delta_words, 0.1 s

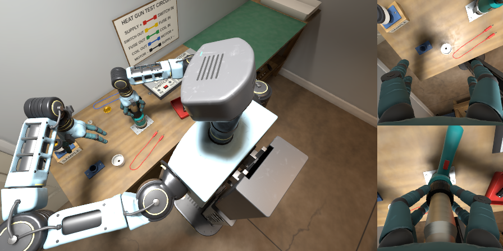R -280 732 506, 0 100 0, 81 0 59, 34, tips 20 -25 130, 19 26 131, -19 27 131, -19 -27 131. L -399 614 275, 0 100 0, 95 0 30, 112, tips 18 66 131, 19 -66 131, -19 -67 131, -19 66 131. Base. Camera 887, -1 87 49, 100 1 0

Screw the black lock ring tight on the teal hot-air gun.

R right 1 cw 1 open 12t499493500i500508500m500507500r500494500 L right 0 tipaway 0 close 1t500500500m500500500r500500500 B500500500
